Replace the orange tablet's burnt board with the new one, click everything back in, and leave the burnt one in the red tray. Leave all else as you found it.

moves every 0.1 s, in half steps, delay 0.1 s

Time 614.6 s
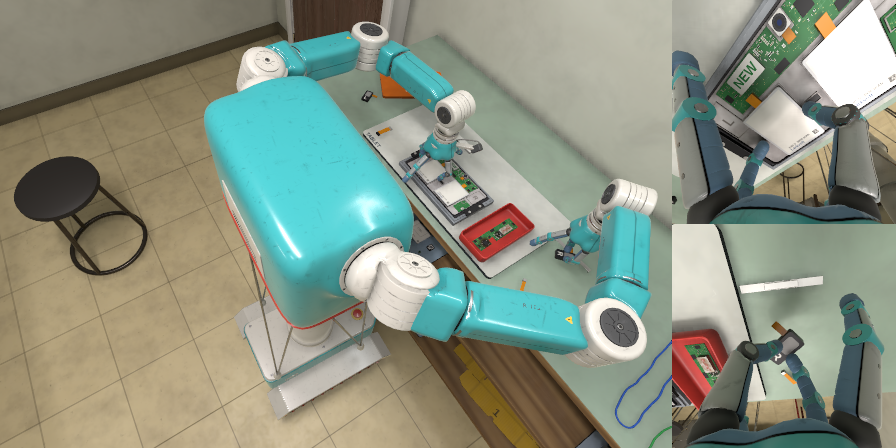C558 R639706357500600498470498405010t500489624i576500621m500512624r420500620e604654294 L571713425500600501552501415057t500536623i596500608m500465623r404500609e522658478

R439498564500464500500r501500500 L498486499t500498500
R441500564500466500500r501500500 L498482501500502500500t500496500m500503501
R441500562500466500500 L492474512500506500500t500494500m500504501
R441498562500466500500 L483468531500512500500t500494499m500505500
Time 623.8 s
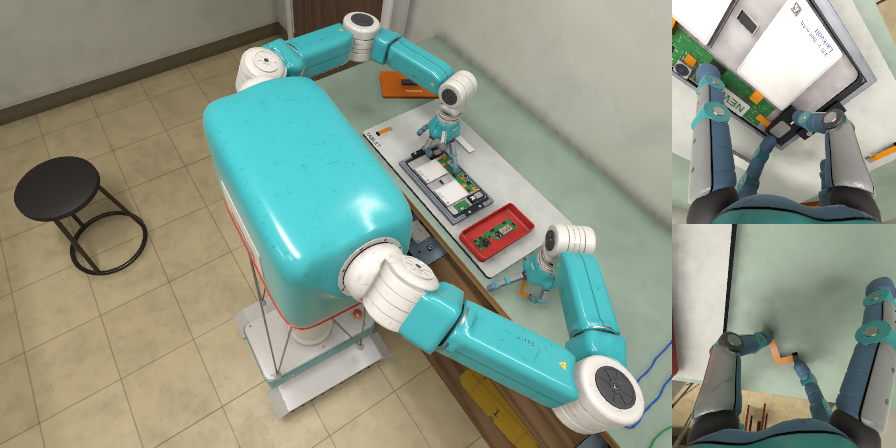C558 R619720339508600498506497400039t500474623i593500611m500526624r405500610e596657272 L575712441501600501414501449030t500522622i584500618m500478623r423500621e518656484

Ri495500504r505500504
Ri495500504r505500504
Ri494500504r506500504
R500496500i494500504r506500504 Li501500499r501500500
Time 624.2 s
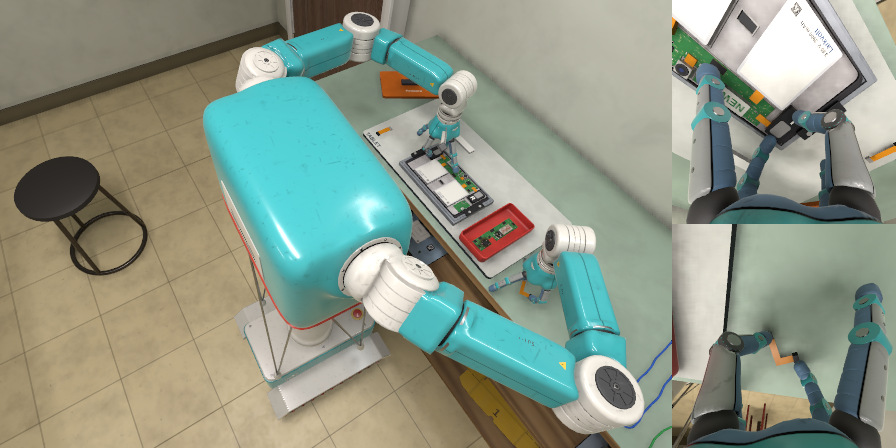C558 R619720339508600498506497400039t500474623i588500615m500526624r411500615e596657272 L575712441501600501414501449030t500522622i584500618m500478623r423500621e518656484

R500474500i494500503r506500504 L498514499t500489495i504500497m500517492r496500498
R501448504500502500500i494500503r506500503 L498506499t500498499m500505498r488500493
R491438525499506502500i494500503r506500503 L498502499t500504500i510500493m500496500
R478442548499512502500i495500503 Lt500505501i510500492m500494501r489500492
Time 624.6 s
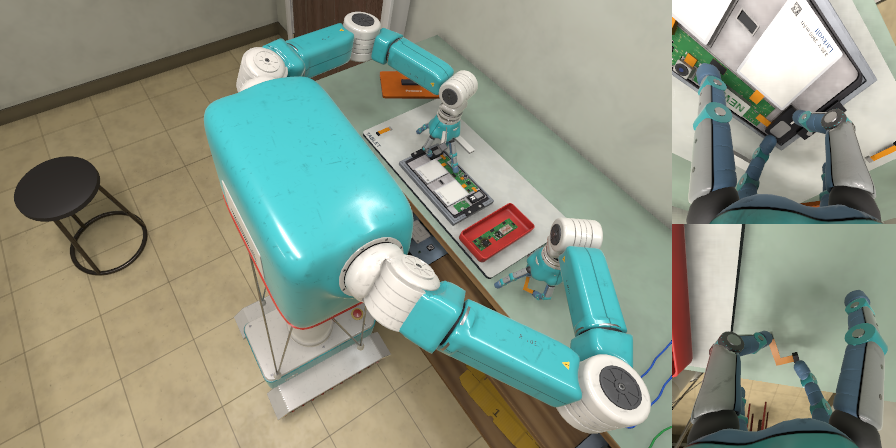C558 R619713340508600497504497400039t500474623i580500619m500526624r419500619e596654272 L576712441501600501414501449031t500522622i585500618m500478622r416500618e518656484

R466464571500518500500i496500502r505500502 L498500499t500506501i508500494m500494501r491500493
R459486588500522500500 L498498499t500507502m500495501r492500494
R457498596500522500500 L496496499m500499500
R457500596500522500500 L498492499t500504501i503500497
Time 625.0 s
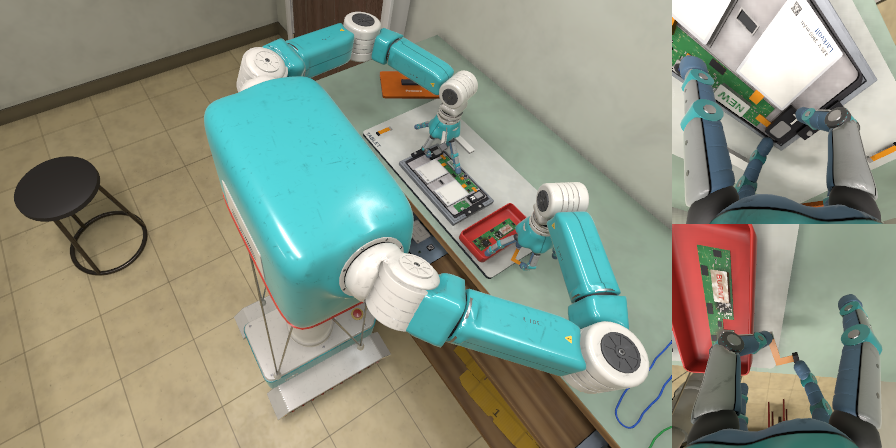C558 R611707357507600496490497401039t500474623i576500622m500526624r424500621e602655284 L575712441501600501414501449042t500528623i592500612m500472623r405500610e518656484

R455500593500524500500 L498486499t500499500i503500497
R455500593502524501500 L496482501t500502500i503500497m500496500
R455498593502524501500 L485476510
R457498596500524500500 L471470521m500497500
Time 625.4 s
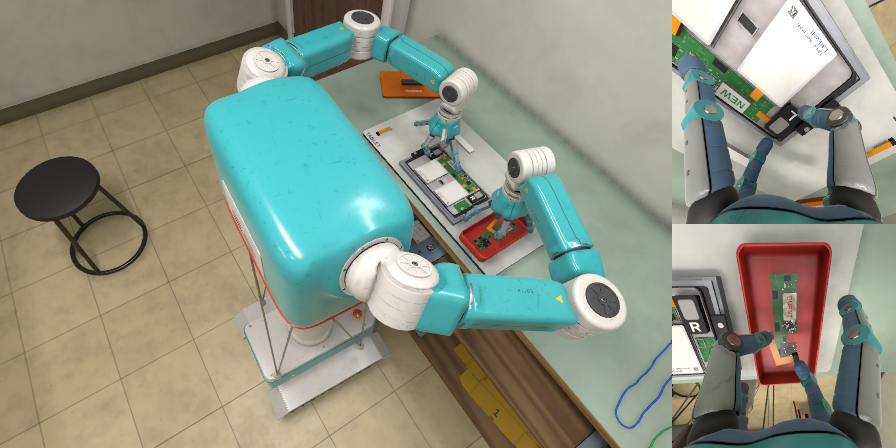C558 R602707378506600496473497404039t500474623i575500622m500526624r425500621e605659306 L575710441501600501414501449045t500530623i593500612m500471623r404500609e518655485

R457498594500522500500 L448478539
R458498590500520500500 L424492556500498500500
R466498571500518500500 L416498564
R474498549500512500500 L416498564
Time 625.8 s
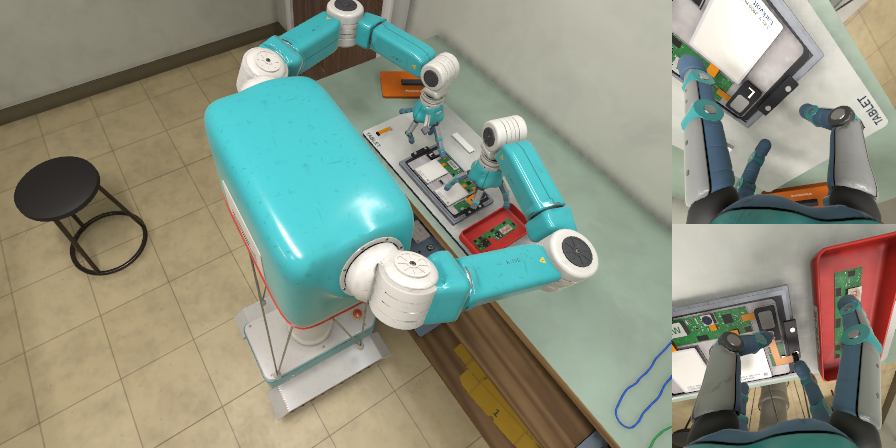C558 R593707398505600494458497409039t500474623i575500622m500526624r425500621e602660328 L562706451501600501414501448049t500531624i593500612m500469623r404500609e507652494

R487498523502506501500 L417498560
L422500557
R498498499 L440506545
L461514529
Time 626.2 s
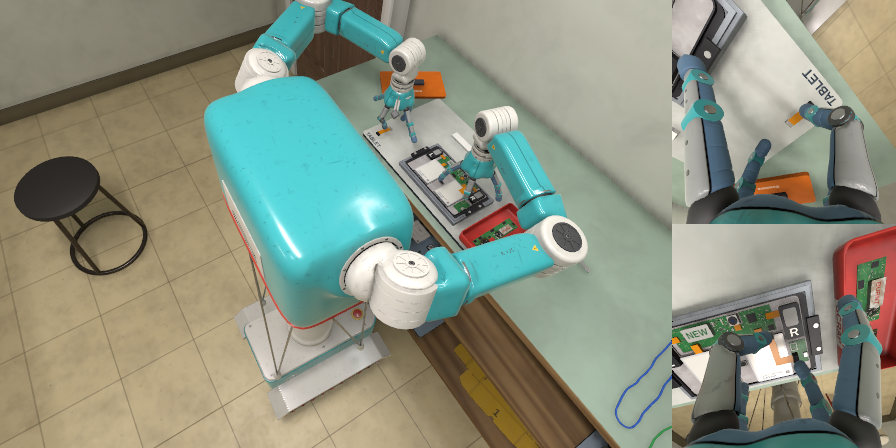C558 R591707403505600494454497411039t500474623i575500622m500526624r425500622e600660335 L545707464501600501414502448049t500531624i593500612m500469623r404500609e487650505

L482512512
hold
hold
hold
hold
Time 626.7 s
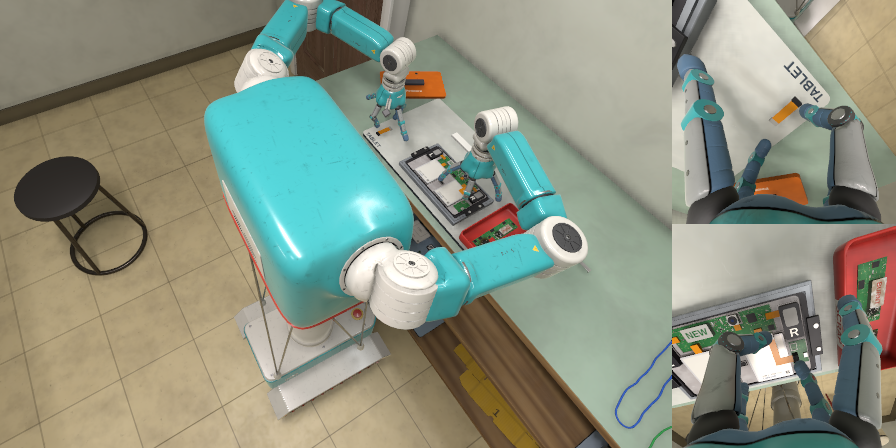C558 R591707403505600495454497411039t500474623i575500622m500526624r425500622e600661335 L542709467501600501414501448049t500531624i593500612m500469623r404500609e481650507

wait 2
R498510499 L498506499498498501500
R500524500498500499500 L498516499
R500522500 L498520499498500501500
R498514499 L500518500
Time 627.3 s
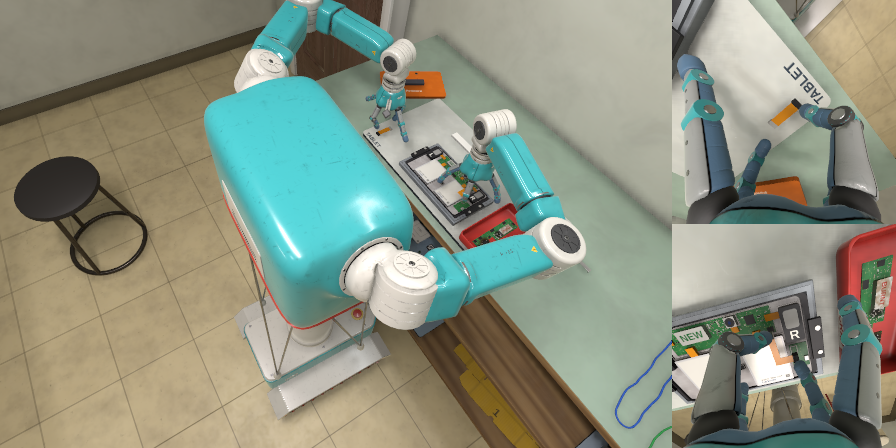C558 R591710403505600494454497411039t500474623i575500622m500526624r425500622e600662335 L541711467500600500415500448049t500531624i593500612m500469623r404500609e481651507

R499512498 L499516498
R499512498 L499516498499500502500
R499516498 L498514499
R499518498 L500510500t500495500m500504500
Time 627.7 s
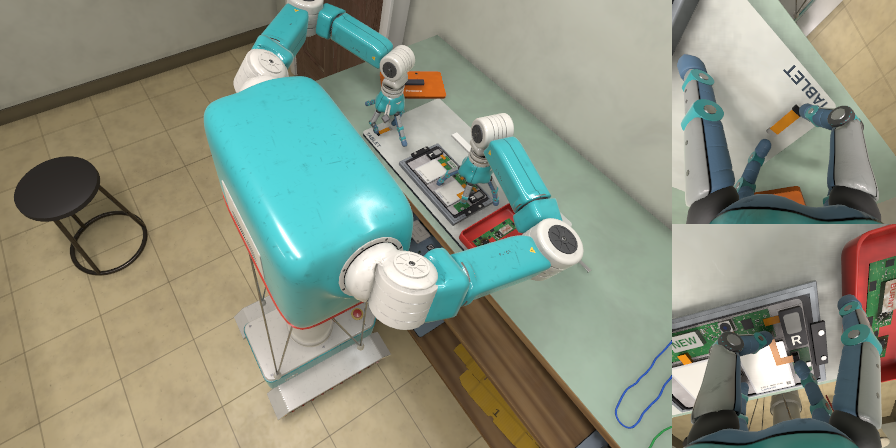C558 R591713403505600494454497411039t500474623i575500622m500526624r425500622e599663335 L541715466499600499415499448049t500531624i593500612m500469623r404500609e482654506

R499520498 L500506500t500494500m500505500
Lt500494500m500505500
L500500500t500495500m500505500
L500502500t500498499m500502499
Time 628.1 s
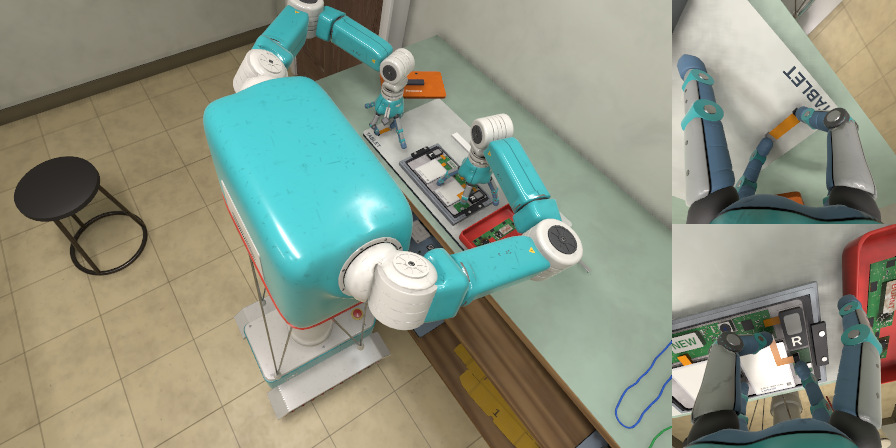C558 R591713403505600494454497411039t500474622i575500622m500527623r425500622e599663335 L541717466499600499415498448040t500526624i593500612m500472623r404500609e482655506

Lt500493497i502500498m500510496r501500501
Lt500488494i499500500m500519492r504500503
Lt500484492i497500503m500524489r506500505
Li496500503r505500504
Lt500484493i496500503r505500504
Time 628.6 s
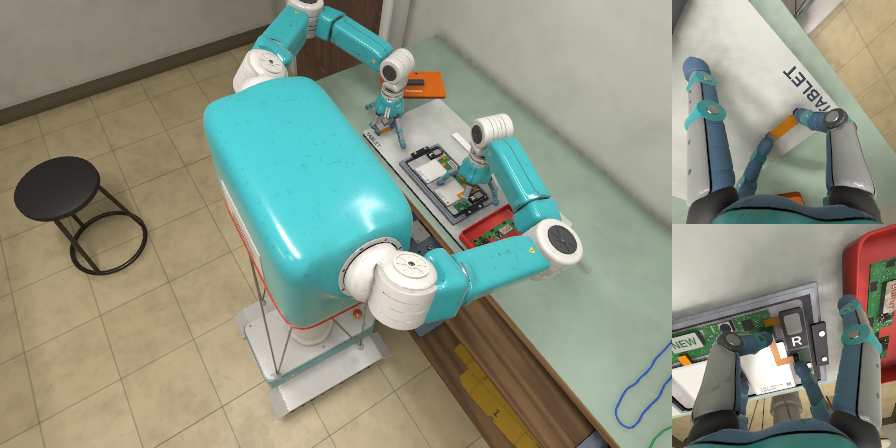C558 R591713403505600494454497411039t500474622i575500622m500527623r425500622e599663335 L541717466499600499415499448038t500524623i590500614m500473623r407500611e482655506

Lr505500504
R499518498t500516494 Li497500502r506500504
R499510498t500511496i505500497m500481492r495500498
R499504498t500502499i514500492m500494497r487500493
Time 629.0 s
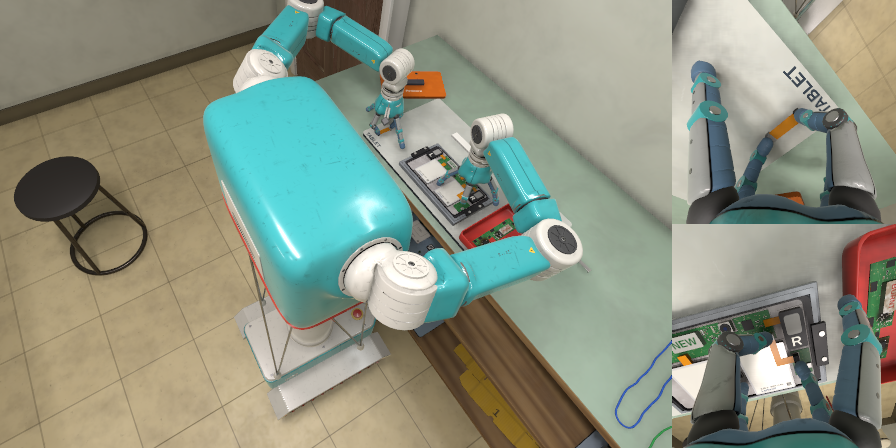C558 R591713403505600494454497411039t500474622i575500622m500527623r425500622e599663335 L541717466499600499415499448038t500524623i586500617m500473623r413500616e482655506

R499502498t500495501i515500491m500504500r484500490 Li498500501r504500502
R499500498t500494501i512500492m500505500r487500491 Li498500501r505500503
Rt500493501i509500494m500506500r490500492 Li497500501r505500503
R498498499t500493501i506500495m500503500 Li497500502r504500502
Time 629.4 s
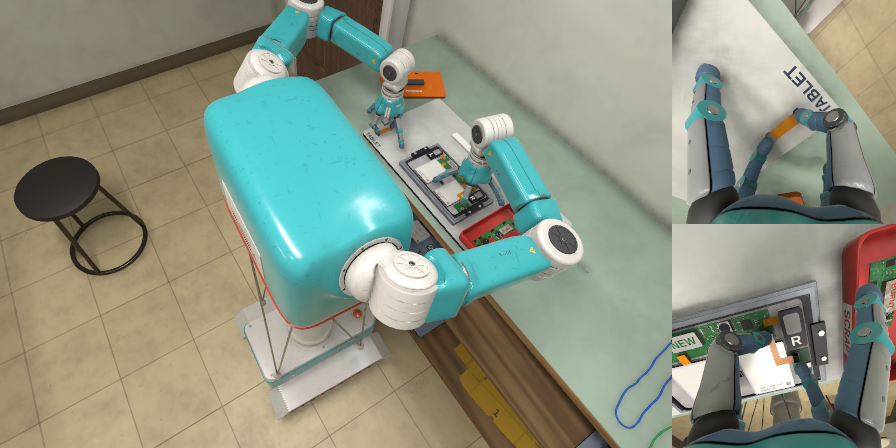C558 R591713403505600494454497411043t500473622i590500614m500529623r410500613e599663335 L541717466499600499415499448038t500524623i583500618m500473623r418500619e482655506

R500496500t500494501i504500497r496500497 Li496500502
R500492500t500496501i502500498 L500496500
R498488499t500501500 L500474500i498500501r502500501
R501484498t500505500m500496500 L504448495i498500501
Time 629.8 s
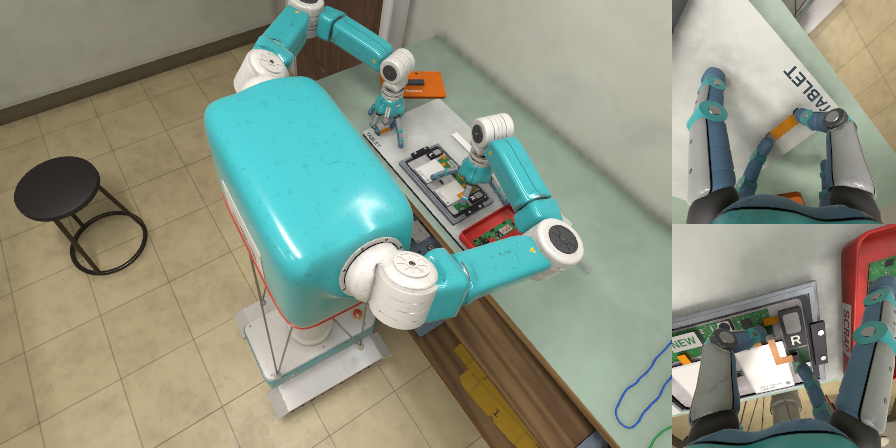C558 R591712403505600494454497411052t500466623i596500609m500531623r404500608e599663335 L541717466499600499415498448038t500524623i579500621m500473623r422500621e482655506

R511476491500496500500t500506500m500495500 L521444470
R524472482500488500500t500506500 L545458444
R548482468501478502500t500504499m500496499r501500501 L560478427
R566492456501470502500t500509497i498500502m500488496r503500503 L564492418502500499500
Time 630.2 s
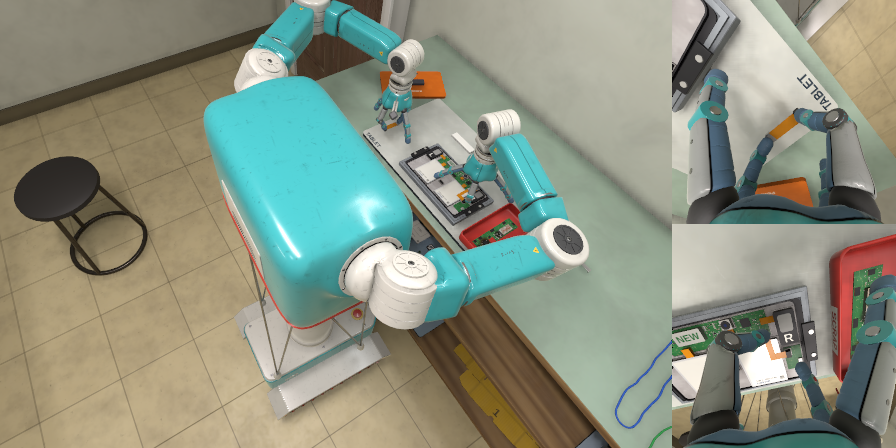C558 R594708401505600494458496410043t500472623i596500608m500528623r404500608e601660333 L547707460499600499415498448038t500524623i577500621m500473623r424500622e489651504

R574496452499464502500t500501500i501500500m500500501r500500501 L567498415
R574498452499464502500m500503501 L567498415
R574498450501464502500r499500499 L567500417501498498500
R575498448501464502500 L567500417
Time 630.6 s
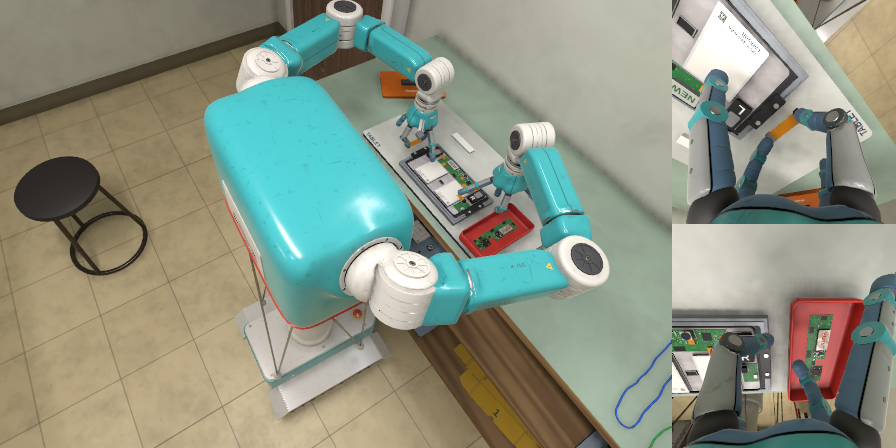C558 R609707391504600495481496402036t500475623i597500608m500524623r405500609e604658322 L562707442499600500415499448038t500524623i577500621m500473623r424500622e509654492

R576498451501464502500t500499500 L567498415502500499500
R576498453499464502500 L564498420503500497500
R574496452499464502500 L549498435
R574496450501464502500 L533498455
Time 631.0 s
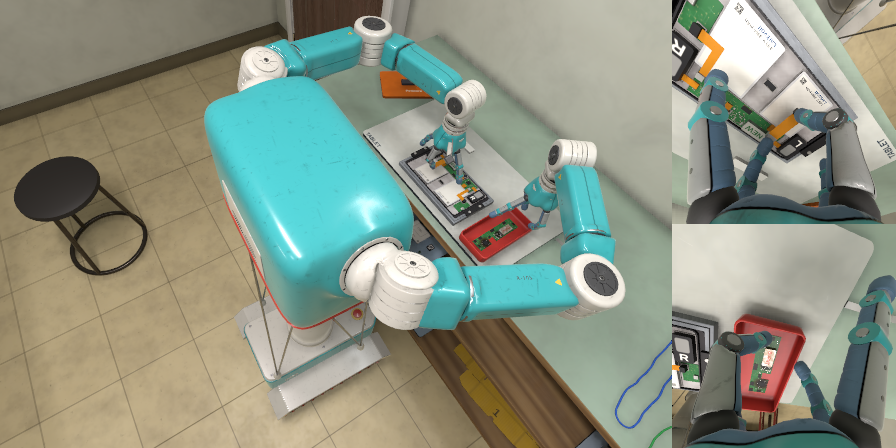C558 R626707380502600497508496400040t500474623i595500609m500527623r405500610e605656313 L577707424500600501415500447038t500524623i577500621m500473623r424500622e526654475

R574496452502464501500 L517498478
R574498452502464501500
R574498452502464501500
R569502453500466500500
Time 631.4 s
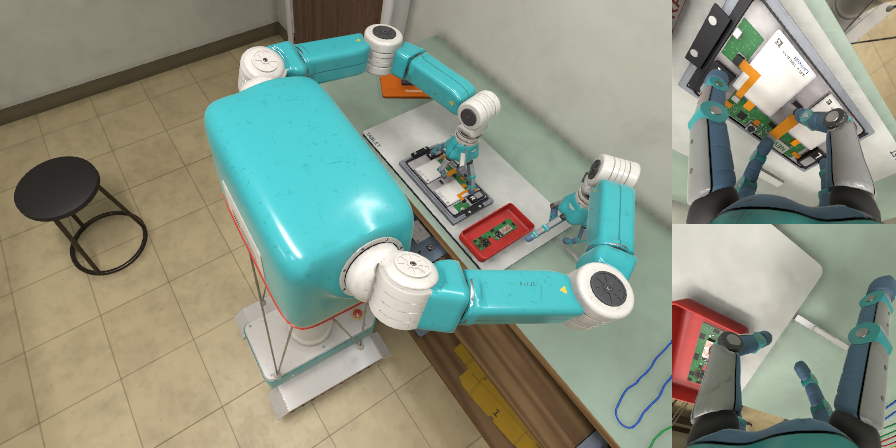C558 R643707370501600498535498406040t500474623i595500609m500527623r405500610e605654309 L582707418500600501415501447038t500524623i577500621m500473623r424500622e530654469

R548512468500476500500 L499496498
R525520484500486500500
R508514492
L498498499
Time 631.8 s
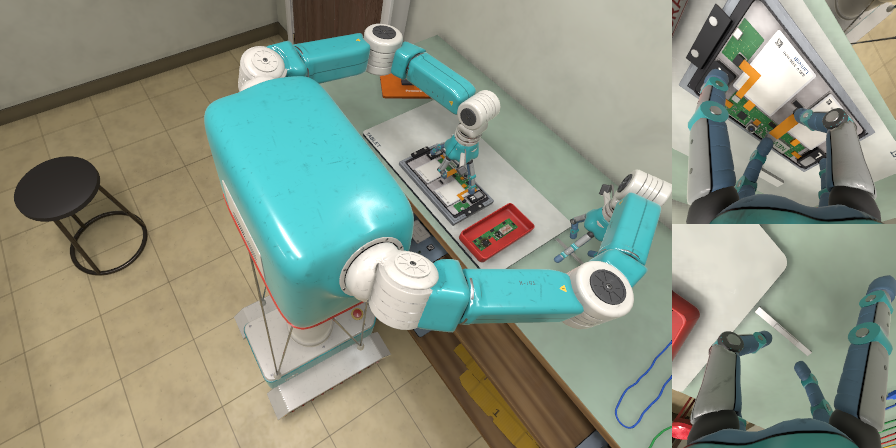C558 R654710363500600499551499414040t500474623i595500609m500527623r405500610e605654309 L582707418501600501415501447038t500524623i577500621m500473623r424500622e530654469

hold
hold
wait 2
R498498499500498500500
hold
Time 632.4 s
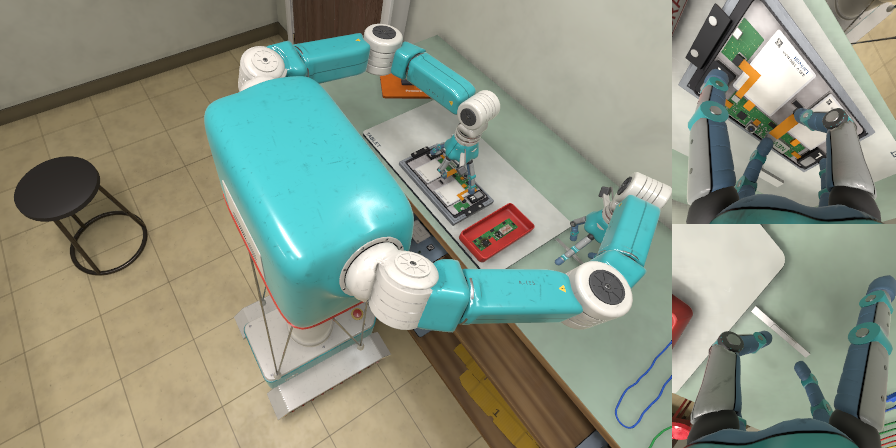C558 R654711362501600499552498414040t500474623i595500609m500527623r405500610e605655309 L582707418501600501415501447038t500524623i577500621m500473623r424500622e530654469

hold
hold
R500506500 L498510499
R500516500502500501500 L498524499
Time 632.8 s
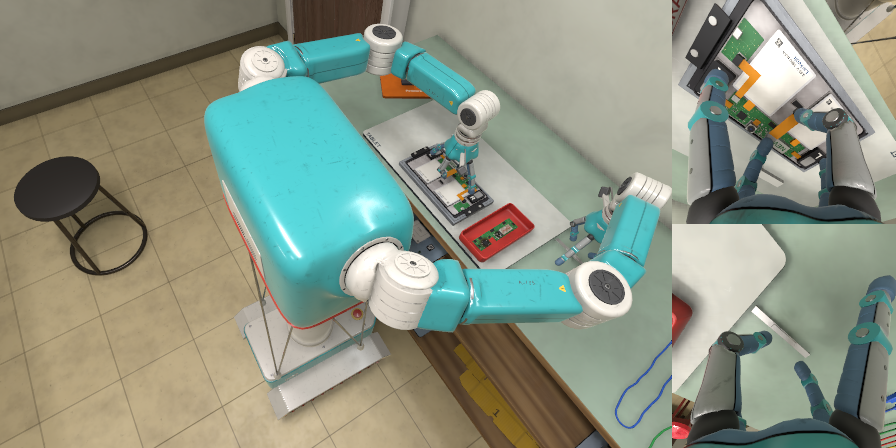C558 R654711362501600499553499415040t500474623i595500609m500527623r405500610e605655309 L582707418501600501415501447038t500524623i577500621m500473623r424500622e530654469

R498522499 L499522498
R498520499 L498514499
R498516499 L498512499
R498514499 L498512499498500499500
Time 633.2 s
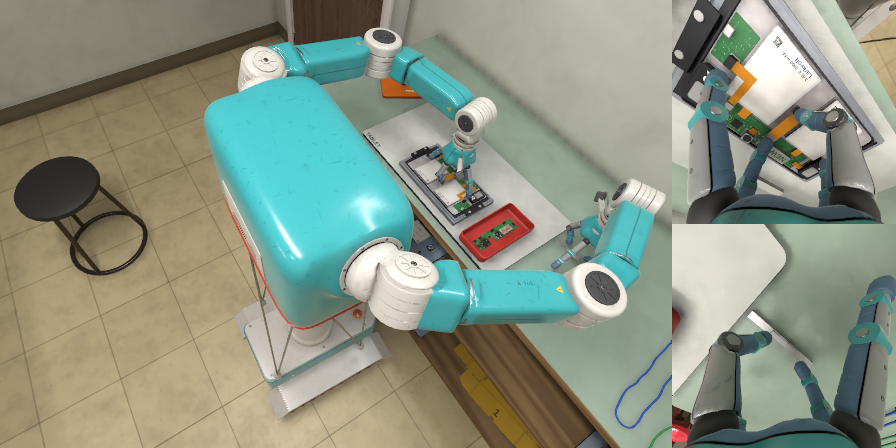C558 R654716362500600499553499415040t500474623i595500609m500527623r405500610e605657310 L581712418501600501415501447038t500524623i577500621m500473623r424500622e529656468

R501512498 L498514499
R501512498t500504500i501500499m500496500 L498516499
R500508500t500505500 L498516499
Rt500505500m500496500
